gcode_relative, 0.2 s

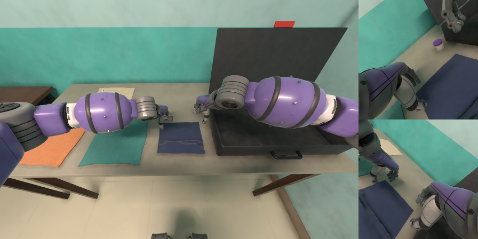R 521 -97 130, 0 0 -100, 95 30 0, 44, tips 15 18 125, 21 77 126, 4 77 125, -13 78 122. L 550 79 51, 1 0 -100, -98 17 -1, 46, tips 15 -16 124, 21 -77 125, 4 -78 125, -12 -78 122. Base. Head 0 49. Camera 162 0 518, 66 0 -75, 0 -100 0

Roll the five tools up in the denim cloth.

T1 G91 G1 X9.4 Y4.5 Z-18.0 A0.0 B0.3 C-1.8 S45.7
T2 G91 G1 X0.0 Y-0.1 Z-3.6 A0.0 B0.0 C0.0 S46.2
